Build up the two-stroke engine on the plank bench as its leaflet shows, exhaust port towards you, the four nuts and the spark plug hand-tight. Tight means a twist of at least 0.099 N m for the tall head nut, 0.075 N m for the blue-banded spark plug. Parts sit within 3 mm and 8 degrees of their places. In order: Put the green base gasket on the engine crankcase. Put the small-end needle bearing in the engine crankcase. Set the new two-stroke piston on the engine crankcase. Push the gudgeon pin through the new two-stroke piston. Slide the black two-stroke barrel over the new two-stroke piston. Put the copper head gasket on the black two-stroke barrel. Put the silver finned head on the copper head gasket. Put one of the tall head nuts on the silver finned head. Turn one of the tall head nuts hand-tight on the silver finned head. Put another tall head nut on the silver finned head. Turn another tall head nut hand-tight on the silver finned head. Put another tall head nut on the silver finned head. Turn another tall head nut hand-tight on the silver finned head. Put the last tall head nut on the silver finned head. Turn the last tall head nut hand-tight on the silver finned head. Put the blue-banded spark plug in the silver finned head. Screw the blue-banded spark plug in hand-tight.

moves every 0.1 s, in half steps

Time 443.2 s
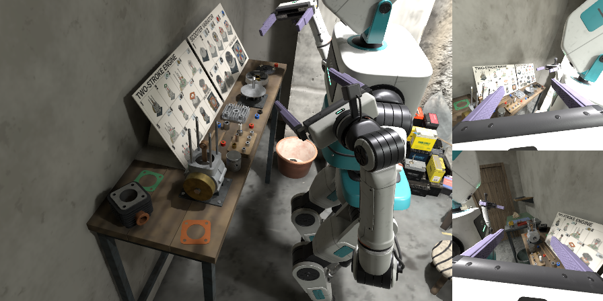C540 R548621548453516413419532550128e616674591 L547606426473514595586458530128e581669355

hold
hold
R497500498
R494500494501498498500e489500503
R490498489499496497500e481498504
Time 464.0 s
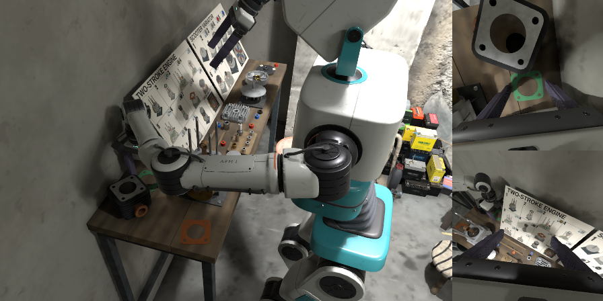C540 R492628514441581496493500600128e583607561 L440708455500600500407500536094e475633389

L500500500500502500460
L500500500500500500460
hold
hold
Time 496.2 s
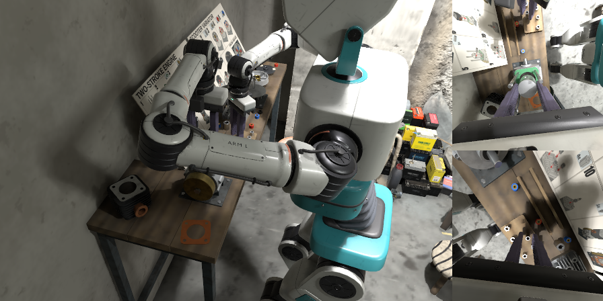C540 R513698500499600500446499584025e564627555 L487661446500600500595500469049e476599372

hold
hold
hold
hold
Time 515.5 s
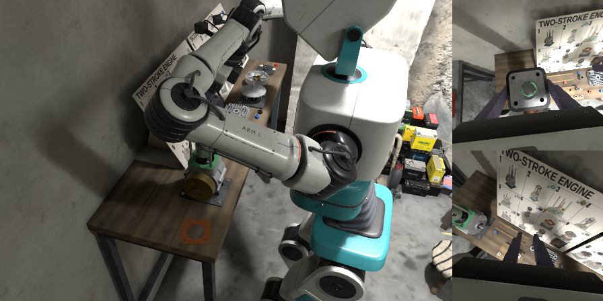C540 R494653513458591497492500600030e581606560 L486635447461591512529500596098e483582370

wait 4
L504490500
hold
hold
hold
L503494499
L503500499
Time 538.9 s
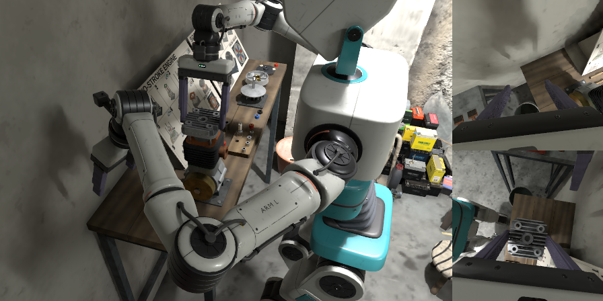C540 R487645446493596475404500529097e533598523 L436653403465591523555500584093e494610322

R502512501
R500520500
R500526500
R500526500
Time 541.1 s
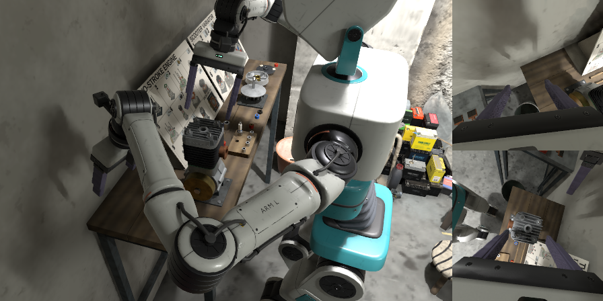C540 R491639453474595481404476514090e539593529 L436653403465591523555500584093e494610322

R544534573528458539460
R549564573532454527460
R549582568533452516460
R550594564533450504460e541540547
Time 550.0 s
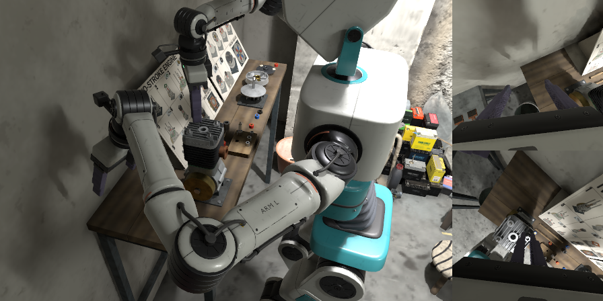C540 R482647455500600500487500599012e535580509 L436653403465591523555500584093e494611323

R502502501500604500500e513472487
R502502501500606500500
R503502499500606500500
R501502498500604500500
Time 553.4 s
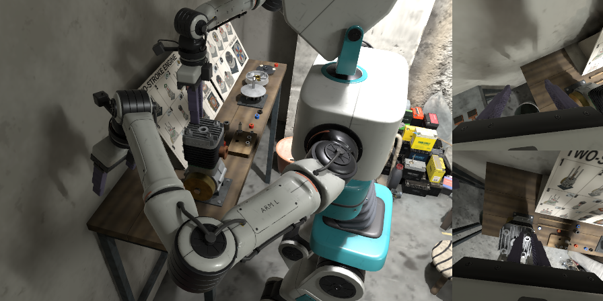C540 R483647455500600500514500599021e536577508 L436653403465591523555500584093e494610322

R500500500500394500500
R500500500500396500500
R500500500500396500500
R500500500500394500500
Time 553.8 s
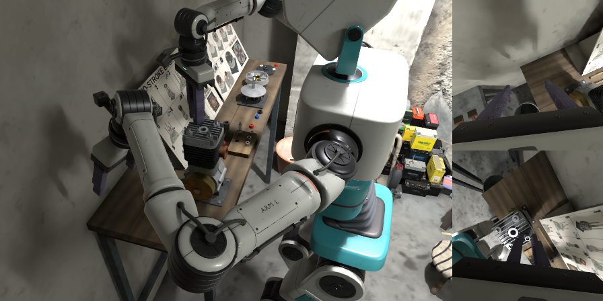C540 R483647455500600500439500579021e534583510 L436653403465591523555500584093e494610322

R500500500502394501500e493514503
R500500500502396501500
R501500498501396498500
R500502500501394498500
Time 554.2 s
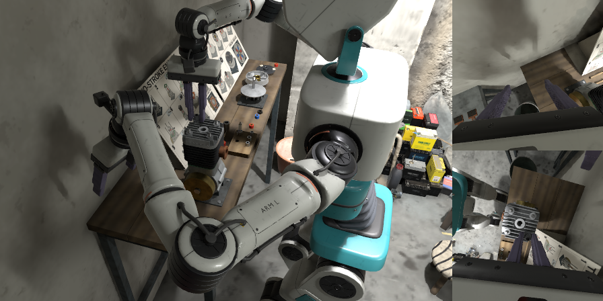C540 R483647455500600500401499511021e532587511 L436653403465591523555500584093e494610322

R500502500500394500500
R500500500500396500500
R500500500501396498500
R500500500503394499500
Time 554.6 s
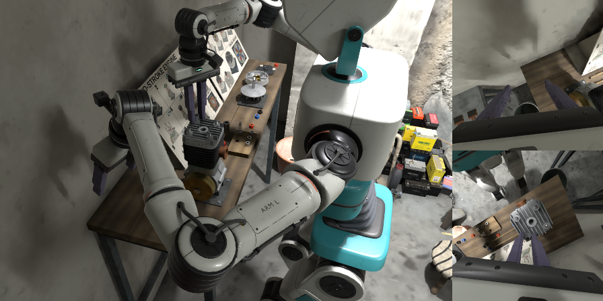C540 R483647455500600500423500436021e530591512 L436653403465591523555500584093e494610322

R500500500500394500500e496508500
R500500500500394500500
R500500500500396500500
R500500500501398498500
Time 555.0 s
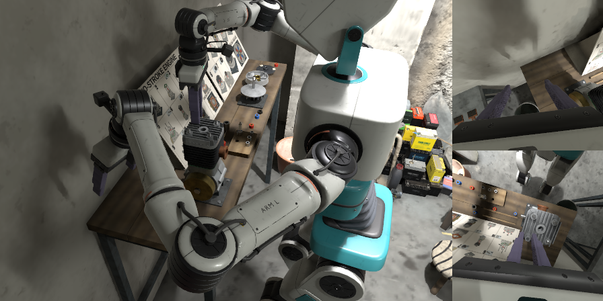C540 R483647455500600500494500400021e529594513 L436653403465591523555500584093e494610322

R500500500502430501500
R500500500502472501500
R500500500500496500500
R500500500500502500479
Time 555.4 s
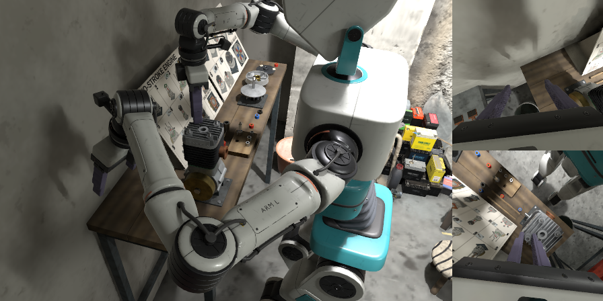C540 R483647455500600500525500403021e529596512 L436653403465591523555500584093e494610322

hold
R500500500500500500500
hold
hold
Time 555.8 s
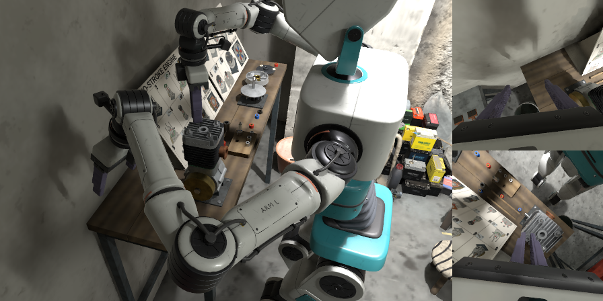C540 R483647455500600500525500403012e529596513 L436653403465591523555500584093e494610322

hold
R500500500500504500500
R500500500500538500500
R500500500500580500500
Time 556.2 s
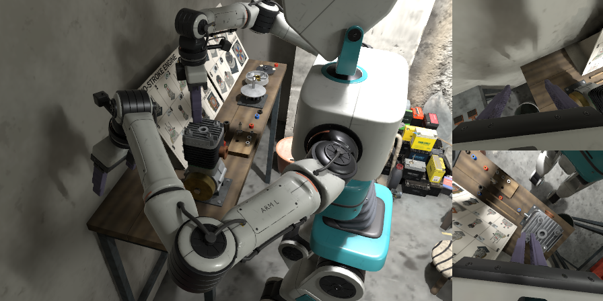C540 R483647455500600500513500401012e529595512 L436653403465591523555500584093e494610322

R500500500500602500500
R500500500500608500500
R500500500499608502500e507480500
R500500500499608502500
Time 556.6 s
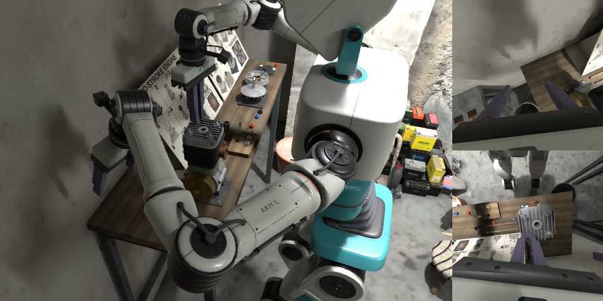C540 R483647455500600500438500422012e530592512 L436653403465591523555500584093e494610322

R500500500500610500500
R500500500499610502500
R500500500499608502500
R500500500499608502500e511476497
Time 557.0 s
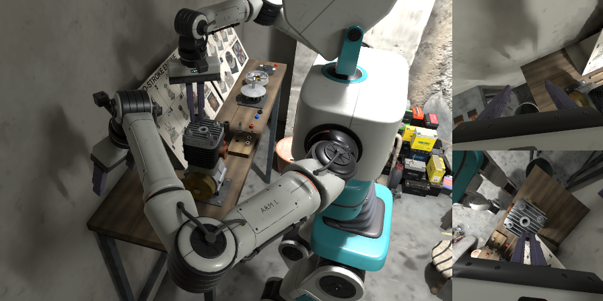C540 R483647455500600500400500494012e531588512 L436653403465591523555500584093e494610322

R500500500499608502500
R500500500499608502500
R500500500499608502500
R500500500499610502500
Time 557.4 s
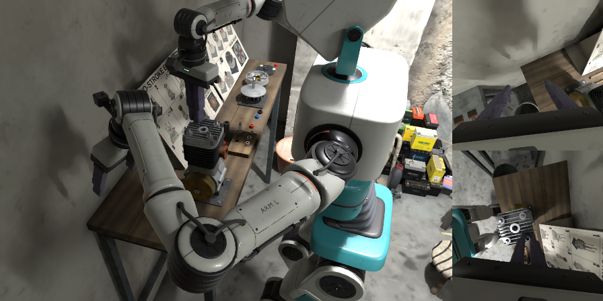C540 R482647455500600500428500569012e533584510 L436653403465591523555500584093e494610322

R500500500499610502500e513474491
R500500500499608502500
R500500500500608500500
R502500501502608501500
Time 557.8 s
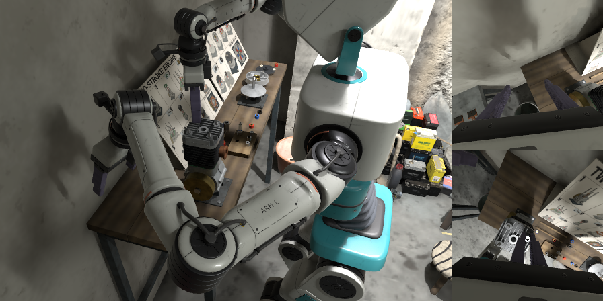C540 R482647455500600500503500600012e536579508 L436653403465591523555500584093e494610322

R500500500502608501500
R500500500500608500500
R500502500500608500500e516470482
R501502498500608500500
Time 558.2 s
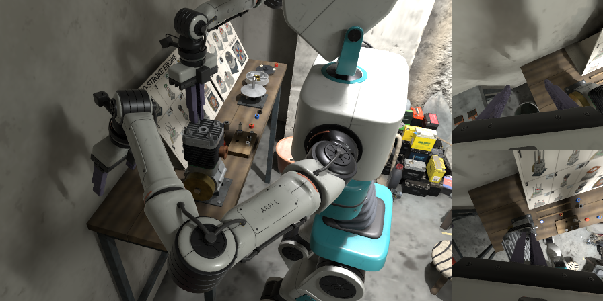C540 R482647455500600500575500566012e539573505 L436653403465591523555500584093e494610323

R501502498500610500500
R501502498500608500500
R501502498500608500500
R500502500500606500500
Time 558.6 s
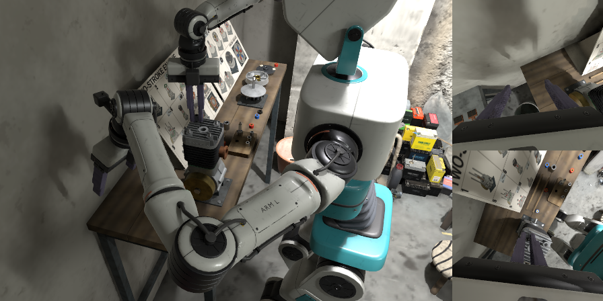C540 R483647456500600500599500488012e542568500 L436653403465591523555500584093e494610322

R500502500500572500500
hold
R500502500500504500500
hold
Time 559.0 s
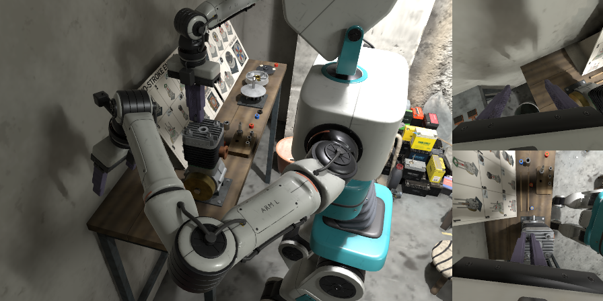C540 R483647455500600500590500457012e543566498 L436653403465591523555500584093e494610322

R500500500500500500510
R500500500500498500509
hold
R500500500
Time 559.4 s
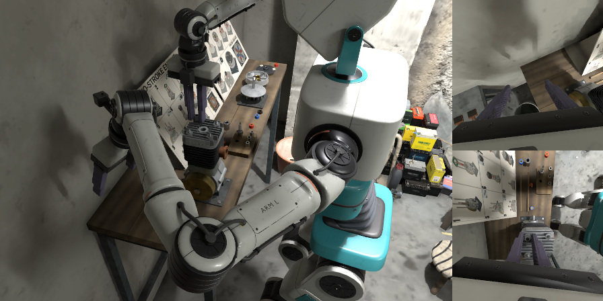C540 R483647455500600500591500458022e543566498 L436653403465591523555500584093e494610322

R500500500500498500500
R500500500500464500500
R500500500500420500500
R500500500500400500500
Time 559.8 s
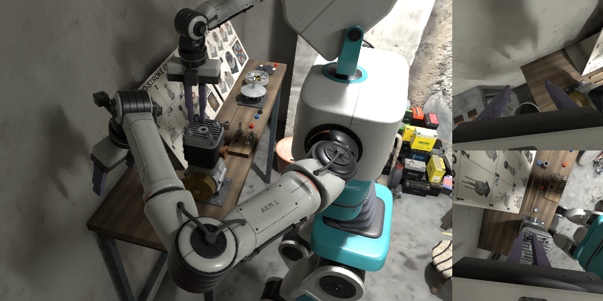C540 R483647455500600500600500496021e542568500 L436653403465591523555500584093e494610322

R500500500500396500500
R500500500500394500500
R500502500500394500500e489520517
R499500502500396500500
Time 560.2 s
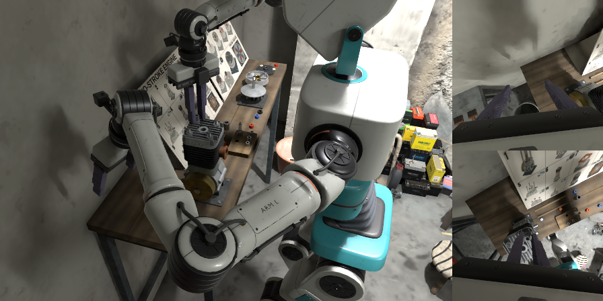C540 R483647455500600500572500569021e539573505 L436653403465591523555500584093e494610322

R500500500502396501500
R500500500500394500500
R500500500500394500500
R498500499500396500500
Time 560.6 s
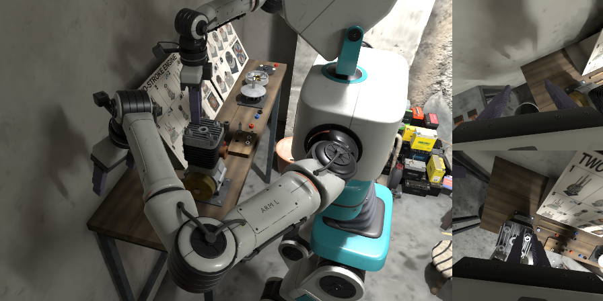C540 R483647456499600500500500600021e536578509 L436653403465591523555500584093e494610322

R500500500500396500500
R500500500500394500500
R500502500500394500500e492516505
R500500500503396499500
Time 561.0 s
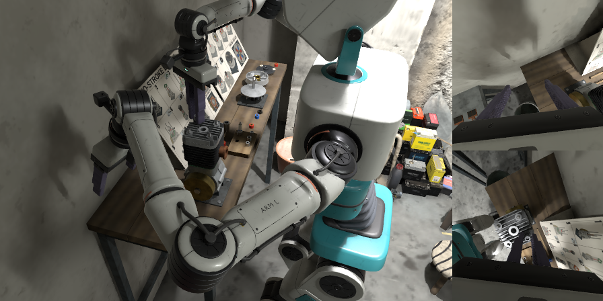C540 R483647456500600500428500570021e534583511 L436653403465591523555500584093e494610322

R500500500502396501500
R501500498500394500500
R500500500501394498500
R500500500501396498500
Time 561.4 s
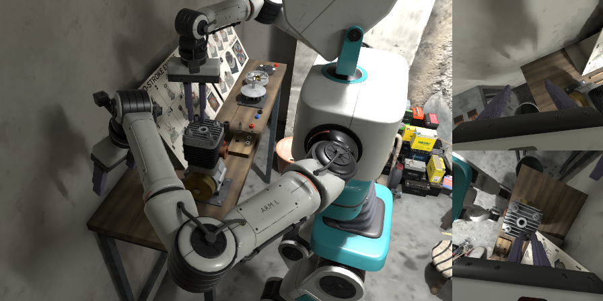C540 R483647455500600500400500496021e532588512 L436653403465591523555500584093e494610322

R500502500500396500500
R500500500500394500500
R500500500501394498500
R500500500503396499500e496510500
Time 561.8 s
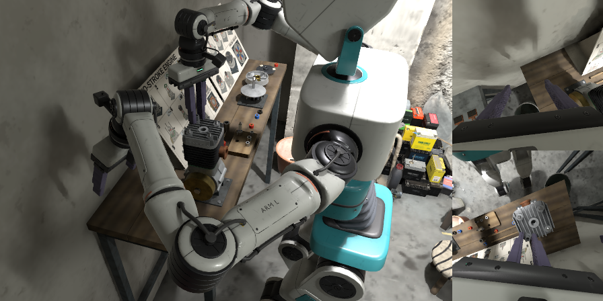C540 R483647455500600500433500425021e530592512 L436653403465591523555500584093e494610322

R500500500500396500500
R500500500500394500500
R500502500500396500500
R500500500502430501500
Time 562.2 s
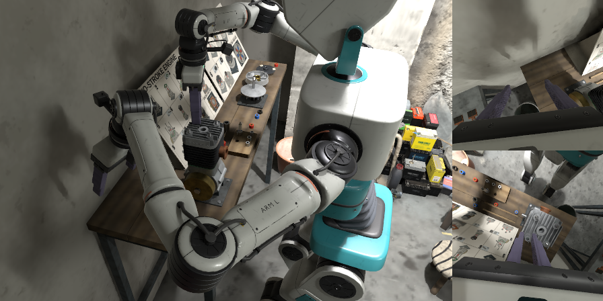C540 R483647455499600500503500400021e529595513 L436653403465591523555500584093e494610322

R500500500503474499500
hold
R500500500500500500479
R500500500
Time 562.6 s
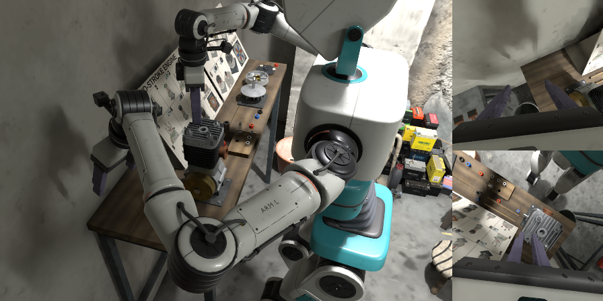C540 R483647455500600501509501400021e529596512 L436653403465591523555500584093e494610322

hold
hold
hold
hold
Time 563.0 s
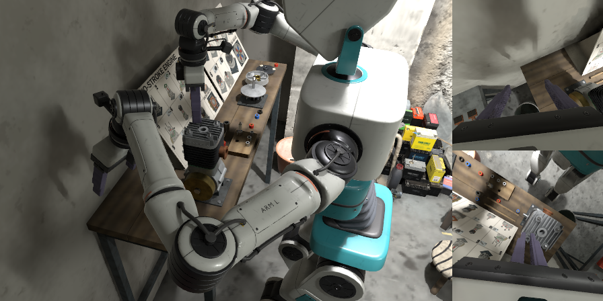C540 R483647455500600500509500400012e529596512 L436653403465591523555500584093e494610322

R500500500500504500500
R500500500500538500500
R500500500500580500500
R500500500500602500500e507482500
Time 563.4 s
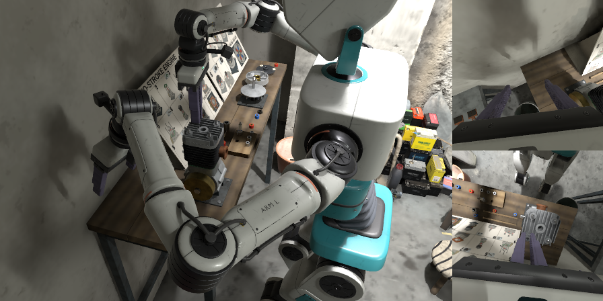C540 R483647455500600501469501405012e529595512 L436653403465591523555500584093e494610322

R500500500499608502500
R500500500499608502500
R500500500500608500500
R500500500500608500500
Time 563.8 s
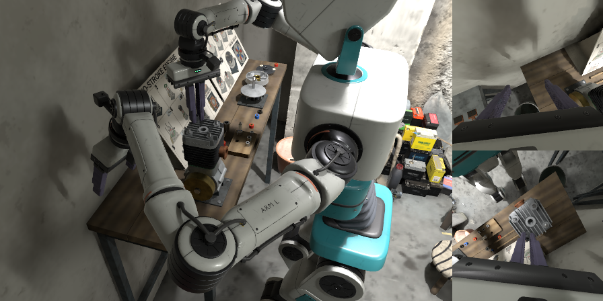C540 R483647455500600501409500459012e530591512 L436653403465591523555500584093e494610322

R500500500499608502500e510478499
R500500500499608502500
R500500500499608502500
R500500500499608502500
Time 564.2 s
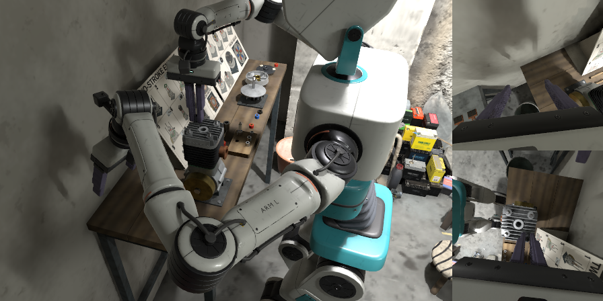C540 R483647455500600501408500539012e532587511 L436653403465591523555500584093e494610322

R500500500499608502500
R500500500499608502500e512476496
R500500500499608502500
R500500500499608502500
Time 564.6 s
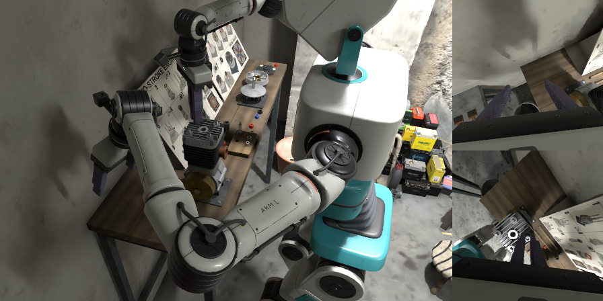C540 R482647455500600500466500594012e534582510 L436653403465591523555500584093e494610322

R500500500499608502500
R500500500500608500500
R500500500500608500500e514472485
R500500500500608500500
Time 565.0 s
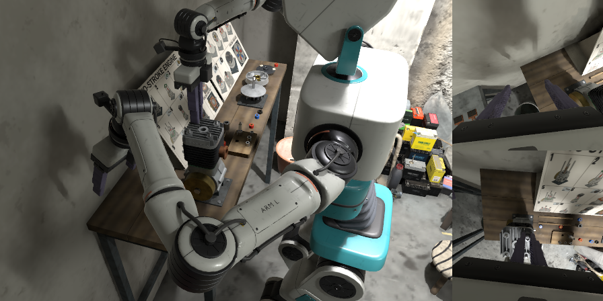C540 R482647455500600500547500588012e537577508 L436653403465591523555500584093e494610322

R500500500500608500500
R500500500500608500500
R500500500500606500500
R500500500500606500500
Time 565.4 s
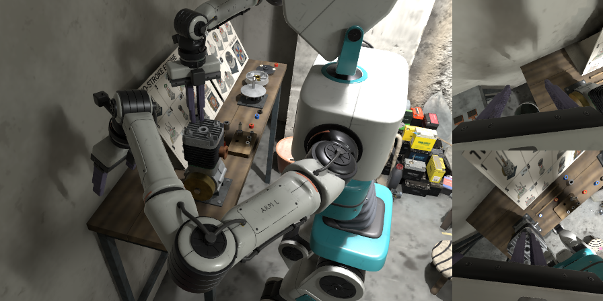C540 R483647455500600500596500526012e539572504 L436653403465591523555500584093e494610322

R500502500500608500500
R500502500500608500500e518472471
R500502500500606500500
R500502500502572501500
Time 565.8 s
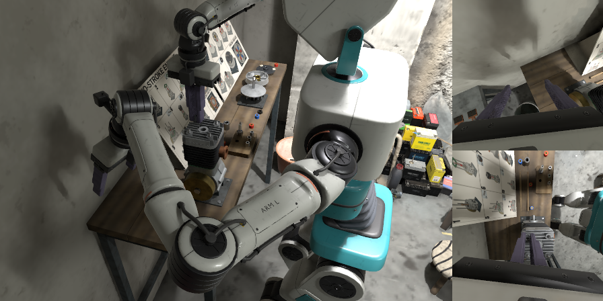C540 R483647455500600500587500450012e543566498 L436653403465591523555500584093e494610322

hold
R500500500500504500500
hold
R500500500500500500510
R500500500500500500509
hold
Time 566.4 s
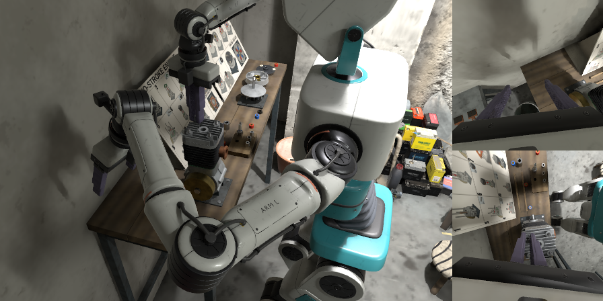C540 R483647455500600500584500446012e543565497 L436653403465591523555500584093e494610322

hold
R500500500500496500500
R500500500500462500500
R500500500500422500500
